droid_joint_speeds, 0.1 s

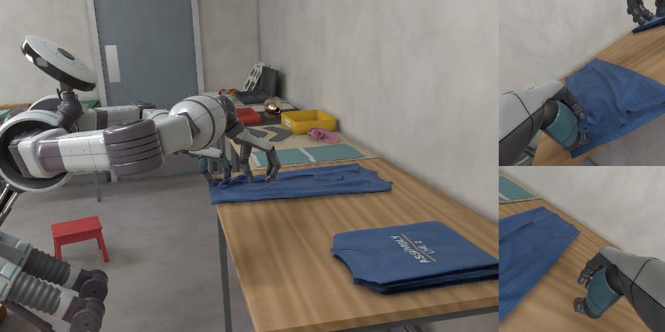R joints 142 55 -100 117 65 -74 71, 756 -201 131, 0 1 -100, 100 -8 0, 30, tips 21 32 153, 30 83 155, 6 83 154. L joints 117 56 -90 137 -151 78 -96, 667 122 28, 26 -3 -96, -96 6 -26, 21, tips 22 -37 153, 30 -78 155, 6 -78 154. Torso joints 272. Base. Camera 446 -1665 608, 18 94 -28, 98 -20 -5

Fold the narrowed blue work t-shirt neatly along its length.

[0.00, 0.00, 0.00, 0.00, 0.00, 0.00, 0.00, 0.74, 0.000, 0.000, 0.000, 0.000, 0.000, 0.000, 0.000, 0.000, 0.000, 0.01, -0.01, -0.01, -0.01, 0.04, 0.03, -0.03, 0.88, 0.000, 0.000, 0.000, 0.000, 0.011, 0.000, 0.000, 0.010, 0.000, 0.000, 0.000, 0.000, 0.00]
